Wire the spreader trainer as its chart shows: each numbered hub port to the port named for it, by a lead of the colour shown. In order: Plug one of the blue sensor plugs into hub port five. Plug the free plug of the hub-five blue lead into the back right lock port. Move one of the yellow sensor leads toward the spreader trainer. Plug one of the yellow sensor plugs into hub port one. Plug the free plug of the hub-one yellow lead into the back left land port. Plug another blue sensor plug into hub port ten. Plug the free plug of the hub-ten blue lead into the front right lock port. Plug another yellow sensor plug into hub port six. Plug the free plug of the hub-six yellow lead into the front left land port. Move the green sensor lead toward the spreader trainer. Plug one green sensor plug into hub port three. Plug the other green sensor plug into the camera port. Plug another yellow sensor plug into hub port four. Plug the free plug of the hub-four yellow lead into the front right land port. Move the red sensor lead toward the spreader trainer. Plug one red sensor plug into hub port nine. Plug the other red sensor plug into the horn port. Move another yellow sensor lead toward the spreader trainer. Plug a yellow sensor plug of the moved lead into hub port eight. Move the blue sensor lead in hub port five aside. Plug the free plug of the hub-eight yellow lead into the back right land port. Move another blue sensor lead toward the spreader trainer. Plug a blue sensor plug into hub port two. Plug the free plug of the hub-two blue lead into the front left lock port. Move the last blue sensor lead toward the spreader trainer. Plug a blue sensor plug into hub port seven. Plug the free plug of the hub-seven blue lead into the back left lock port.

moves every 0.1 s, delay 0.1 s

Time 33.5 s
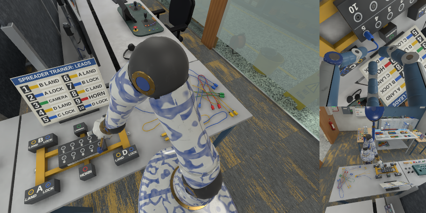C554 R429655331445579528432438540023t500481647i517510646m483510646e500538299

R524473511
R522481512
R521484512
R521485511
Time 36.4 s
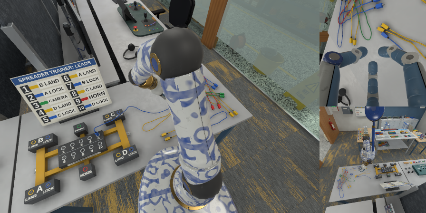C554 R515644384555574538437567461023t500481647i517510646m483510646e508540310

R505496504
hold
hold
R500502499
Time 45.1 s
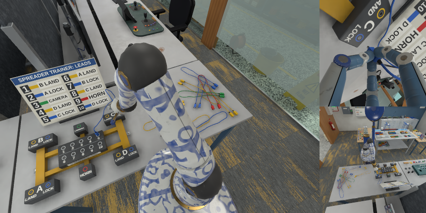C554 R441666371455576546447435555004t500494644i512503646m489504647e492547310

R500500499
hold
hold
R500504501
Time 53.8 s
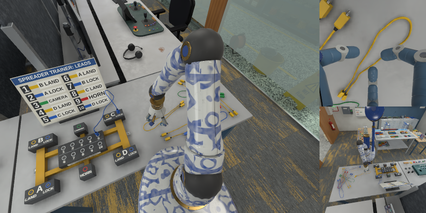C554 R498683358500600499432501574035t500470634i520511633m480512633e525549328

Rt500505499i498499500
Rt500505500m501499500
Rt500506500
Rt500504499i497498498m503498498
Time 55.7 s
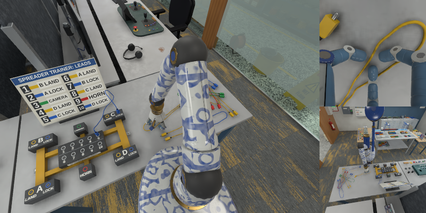C554 R498694358500600499432500574023t500480633i517510633m483510632e519557335

hold
Rt500505500i496497500m504498500
hold
hold
Rt500504501i496498501m503498501
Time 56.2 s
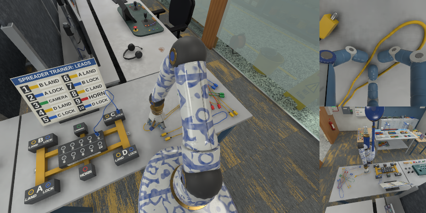C554 R498695358500600500432500574017t500484632i514508632m486509632e519557335

Ri496498501m503498501
Rt500504501m503498501
Rt500504500i496498500m504497500
Rt500504500i496497500m504497500
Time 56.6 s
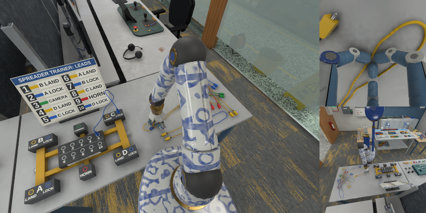C554 R498694358500600500432500574008t500488633i510506633m489507632e519557335

Rt500505500i496498500m504497500
Rt500505500i496497500m504498500
Rt500505500i499500500m505497500
Rt500501499i498499499m501499499
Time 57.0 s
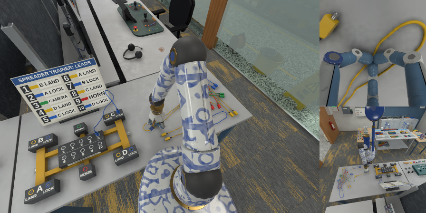C554 R498694358500600500432500574002t500492634i508505634m492505633e519557335

R500503500t500505497i494496496m506496496
Rt500508494i490493492m510494492
Rt500510493i487492490m513493490
hold
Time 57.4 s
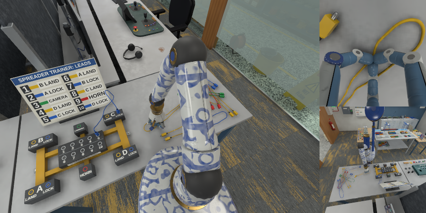C554 R498694358500600500432500574001t500492633i508504633m492505633e519557335

hold
hold
R500500500
R500495500
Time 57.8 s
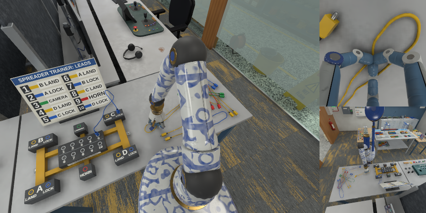C554 R498694358500600500432500574001t500492633i507504633m492505633e519557335

R500490500
R500488500
R500487500
R500483500
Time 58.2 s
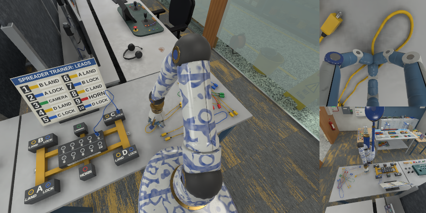C554 R498690358500600500432500574000t500493633i507504633m492505633e521555333

R500480500
R500479500
R500484500
hold
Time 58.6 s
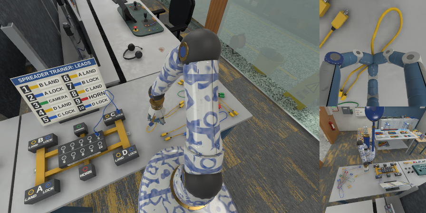C554 R498682358500600500432500574000t500493633i507504633m493505633e524549329

R500498500
R500500500
hold
hold
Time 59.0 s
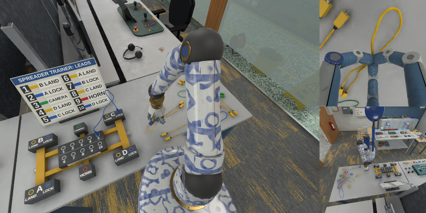C554 R498681358500600500432500574000t500493633i507504633m493505633e525548328

R494499493
R487499486
R484500483
R484503484
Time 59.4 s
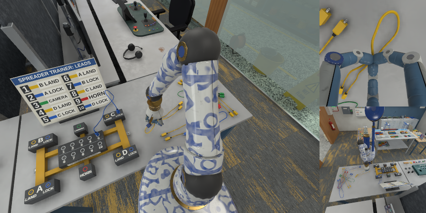C554 R494681355500600500433500574000t500493633i507504633m493505633e523548327

R485506485
R485507485
R487508486
R489508488
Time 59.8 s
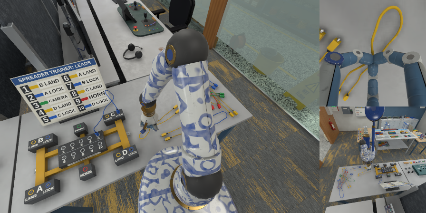C554 R488683348500600500433500574000t500493633i507504633m493505633e516548325

R494505494
R498501498
hold
hold
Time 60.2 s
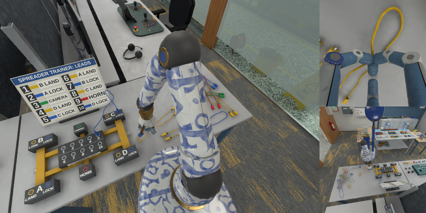C554 R486685346500600500432500574000t500493633i507504633m493505633e512549325

Rm512493491
Rt500500502i496498500m504497500
Rt500478514i519511515m481510515
Rt500445517i546527517m457524518
Rt500431509i558534510m447531512
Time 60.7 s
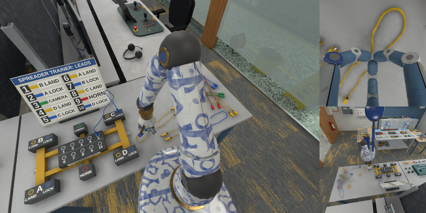C554 R486685346500600500432500574020t500481643i515509643m485509643e512549325

Rt500451499i542524500m458525500
Rt500475495i524514495m473516495
Rt500492497i511507496m486508495
hold
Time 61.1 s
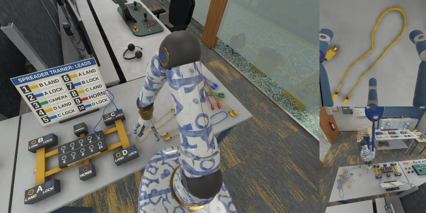C554 R486685346500600500432500574140t500419647i567539648m434538648e512549325

R500498500t500505500i499499499m500500499
R500486500t500511500i493495500m506496500
R501471500t500514500i490494500m510494500
R501458501501499499500t500510500i490494500m510494500
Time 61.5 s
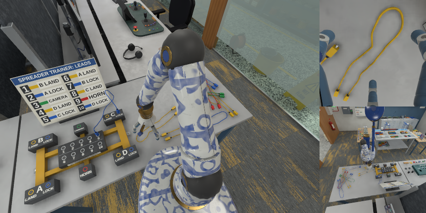C554 R486681346500600500432500574133t500427647i564537647m435538647e514547323

R502452502501496498500t500507500i490495500m509495500
R505460505502491496500i490494500m509495500e517482474
R508471509504486494500t500504500i490494500m509495500
R509482512505483493500t500505500i490494500m509495500
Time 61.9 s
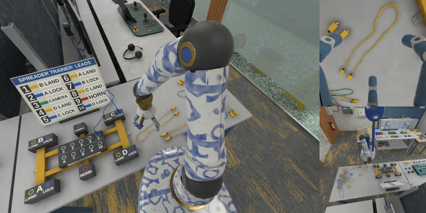C554 R487663347504600504426500567108t500436647i552530647m447531647e521538312

R509489512504483493500t500507500i490494500m510495500
R510494511504483492500t500508500i490494500m510494500
R510496511504484492500t500509500i490494500m510494500
R509498511504484492500t500509500i490494500m510494500
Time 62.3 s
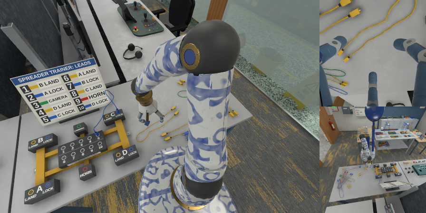C554 R492659353513598512411506546084t500444647i540523647m458524647e522536308

R509499511503484491500t500508500i489494500m510494500
R510500511503484490500t500509500i489494500m511494500
R510500511503484490500t500512500i489494500m511494500
R509500510502484490500t500512500i489494500m511493500
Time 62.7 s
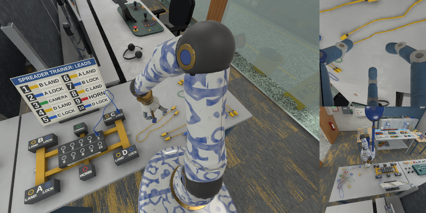C554 R496658358521596520404516524058t500456647i528516647m470517647e520536308

R509501510502484490500t500513500i495497500m511494500
R509501511502484490500t500513499i495497499m506497499
R510501511501485489500t500513499i496498499m505497499
R510502511501485489500t500502499i495497498m504497498
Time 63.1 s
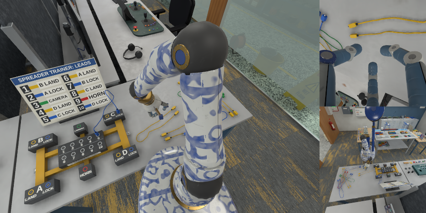C554 R500659363530591528405530501032t500472647i520511647m481511647e518537310

R509502511501485489500t500504498i490494496m510494496
R510502511501485488500t500504500i500500501m500500501
R511503512500486488500t500503501
R510504512500486487500t500502501
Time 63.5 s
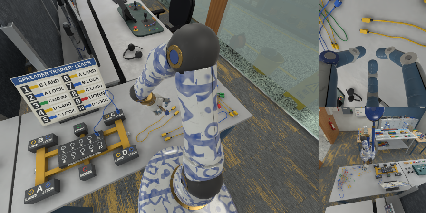C554 R505660368537585536413546481020t500478646i514508645m486508646e516539313

R510505511499486487500t500501500i498499499m502499499
R510507511499486487500t500502500i501500500m499500500
R511509512499487487500
R511512513499487486500
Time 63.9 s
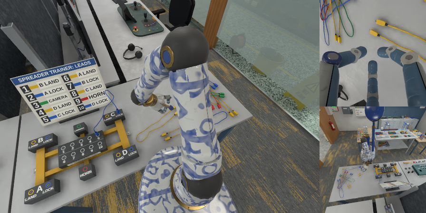C554 R509662373545578543429561463022t500480646i516509646m484509646e513543318

R511517513498488487500m499501500
R511529512499491490500e491526527
R511540510500495494500
R509538508500498498500
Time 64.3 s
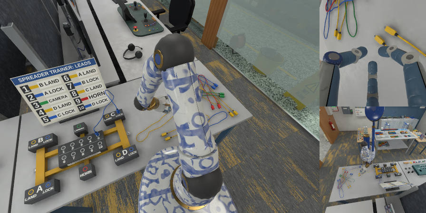C554 R515672379551571548447570452024t500480646i517510647m483510647e509551327

R505529504
R503516501
hold
hold
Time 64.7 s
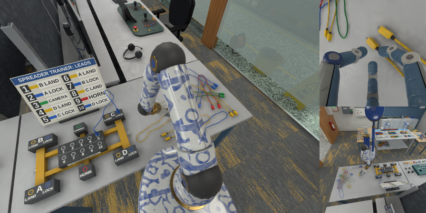C554 R517682380551571549448571451024t500480646i517510647m483510647e506561335

hold
hold
R503502504500504500500
R507503508500508500500
R510505511499511500500
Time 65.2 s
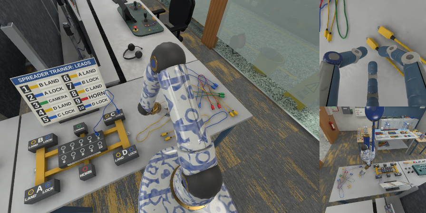C554 R517682381552571548447571453024t500480646i517510647m483510647e506562336

R511506512499513499500
R509507511500510499500
R508509508500507499500
R506510505
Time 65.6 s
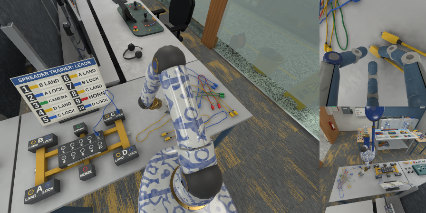C554 R521685386560571538441571461024t500480646i517510647m483510647e507566339

R502510503500499500500
R500507500500495501500
R500502499500491501500
R501501499500489500500
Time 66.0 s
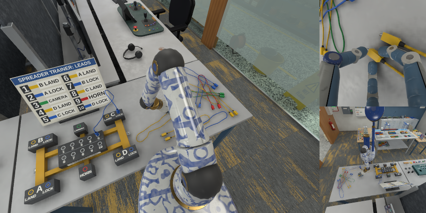C554 R523689387560571538441571461023t500480646i517509646m483509646e507570341

R501501500501488500500i500501500
R500503500501491500500
R500504500500495500500
Rm500503501
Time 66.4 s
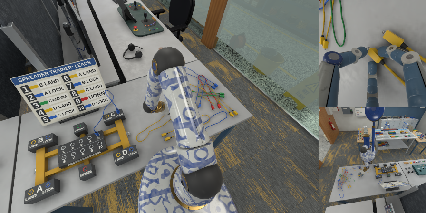C554 R523689387553570547447571453022t500480646i517508646m483508646e507568340

R501503500500499500500i500504501
Ri501505502m500505502
Rm500506502
Rt500502500i499504502m502504501
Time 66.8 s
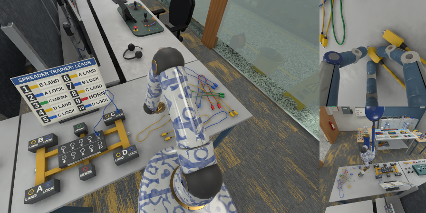C554 R523690387552570548449571452021t500480646i517507645m483506646e507568341

Rt500505500i496501501m505501501
hold
Rt500505500i496500500m505500500
Rt500505500i498502501
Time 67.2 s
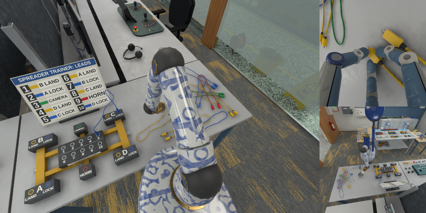C554 R523690387552570548449571452014t500484646i514505646m486505646e507568340

Rt500505500i500503501m500503500
Rt500505500
Rt500502499i496501499m505500499
Rt500506496i490497495m511496495
Rt500510494i485494492m516493492
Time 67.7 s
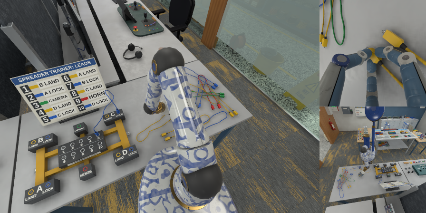C554 R523690387552570548449571452010t500489647i513505646m487505646e507568340

R500500500t500510494i485494492m516494491
R500493500
R500485500i485494492
R501480500t500505497m516494491
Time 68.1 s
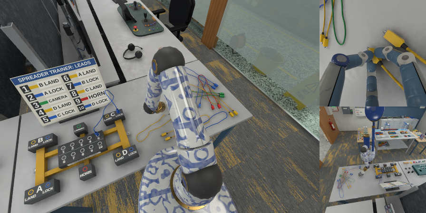C554 R523688387552570548449571452006t500493644i512504645m488504646e507567340

R501479500i484494492
R500480501t500505498
R500483500
R500490500i484495491
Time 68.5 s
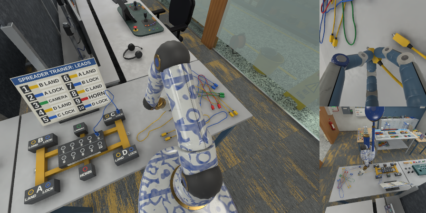C554 R523679387552570548449571452006t500493644i512504646m488504646e509560335

Rm517495491
hold
hold
R492489496499500503500
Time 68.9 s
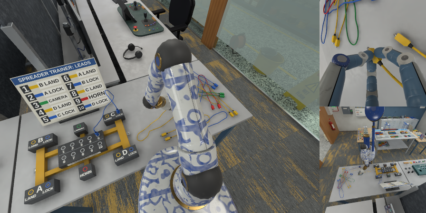C554 R523678387552570548449571452005t500493644i512504646m488504646e510558334

R484477493497501506500t500504498i483495491
R478467489495501509500
R472462487494501511500m518495490
R469459486493502512500
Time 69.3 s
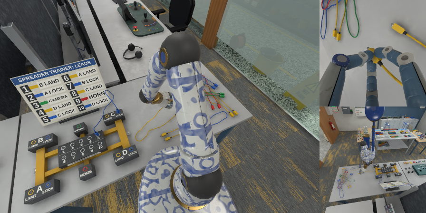C554 R515668383545577544441563449005t500493644i512504646m488504646e513550327

R468459485493502512500i483496491
R466463484493502513500
R462467482492502513500m518496490
R459472481492502513500
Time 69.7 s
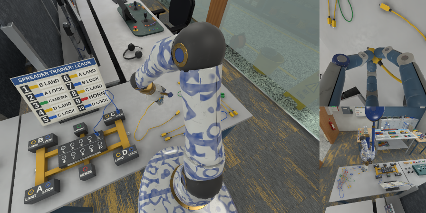C554 R501651377531588536430547446005t500493644i512505646m488504646e519539313

R457477480492502513500m517496491e507494490
R454482479492502513500t500503498
R453487479491502513500i483496491
R452491478491502513500m518496491
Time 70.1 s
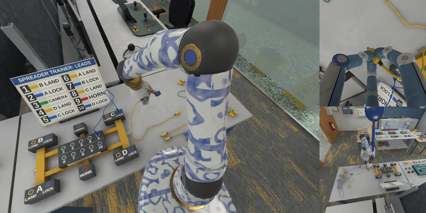C554 R481642367515596525422527444006t500493644i512505646m488504646e521536308

R452494477492502512500t500503499m518496490
R452497477492503512500
R452498478492502512500
R452498478492502512500
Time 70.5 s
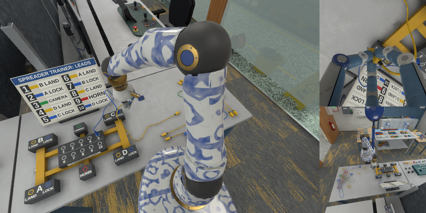C554 R460640358499599514417507445006t500493644i512505646m488504646e519537309

R452498477492502512500
R452498477491502512500
R452498477491502512500t500502499i482497490m518497490
R451498477492502512500
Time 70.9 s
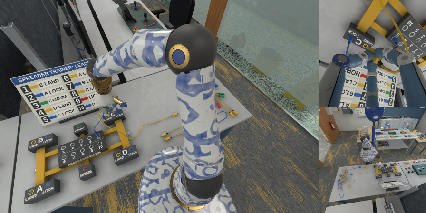C554 R439639348483599503416487448006t500493645i512505646m488504646e515540313

R451498477492502512500
R452498478491502512500
R452498478491502511500
R452498477491502511500m519496490
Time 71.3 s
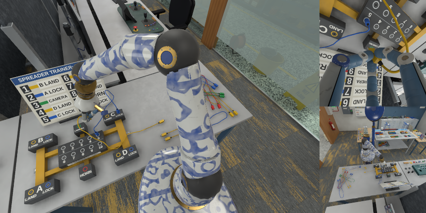C554 R418638338467594492418468453006t500493644i512505646m489505646e509545319

R451499477491502511500
R452499478491503512500t500501500
R453501478492503512500
R456506479492502511500
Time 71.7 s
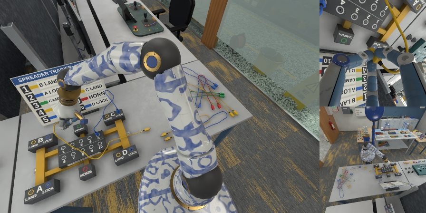C554 R397638328453587482423450461006t500493645i512505646m489505646e501552323

R460513481493501509500
R469523486494501507500m519497490
R479531490496501506500
R488534495498501504500
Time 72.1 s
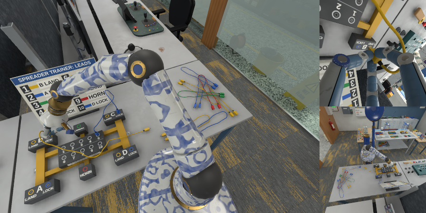C554 R382645321444579475428438467006t500493645i512505646m489505646e492562328

R495534497499501502500
R499534499
R500534500
R500531500
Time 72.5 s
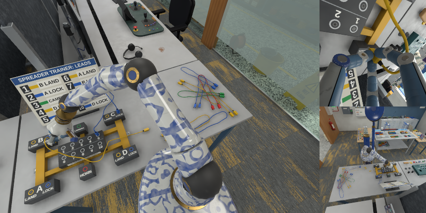C554 R379659319441577474430436468006t500493645i512505646m489505646e487571332

R500525500i481497489
R501515500m519497489
hold
Ri481497490
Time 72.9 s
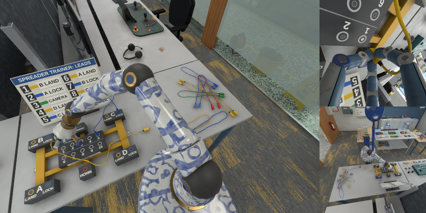C554 R379668319441577474430436469006t500493645i512505645m489505646e485577334

hold
R500500500
R500504499500500499500
R499509499500500498500
R499510499500500498500
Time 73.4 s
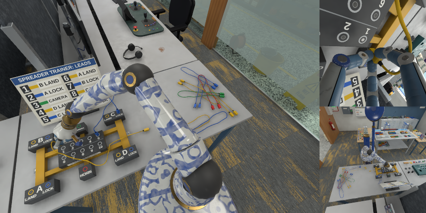C554 R379669319442577474430436468006t500493645i512505645m489505646e484577334

R499510499
R500509499
R500507500
R500507500
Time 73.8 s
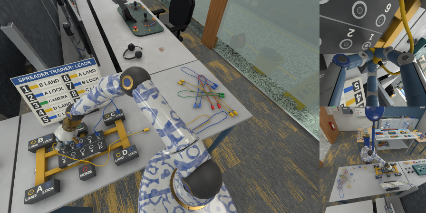C554 R379673319443578474429438469006t500493645i512505645m489505646e482580333

R500507500
hold
hold
hold
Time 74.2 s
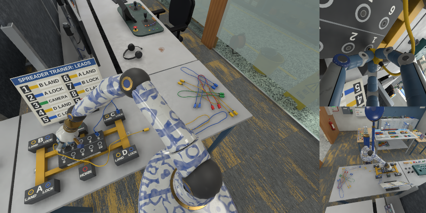C554 R379675319443578474429437469006t500494644i512506645m489506646e481581334

R500505500t500505497i474491483m527492483
R500506500t500507496i472490481m528490481
R500507500m529490480
R500508500t500505498i473491483m527491482
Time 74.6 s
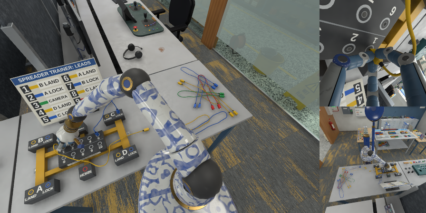C554 R379676319443578474429437469005t500495644i511506645m489506645e481582334

R499509500
R499510500t500504498m528491482
hold
Rt500511493i478487486m523487485
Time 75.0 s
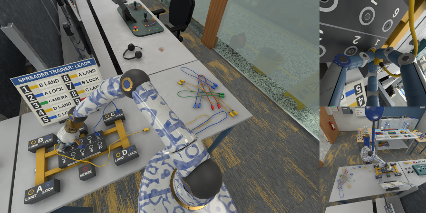C554 R379677319443578474429437468004t500495644i511507645m489506645e481583334

hold
Ri478487485
Ri477488485
R499504500
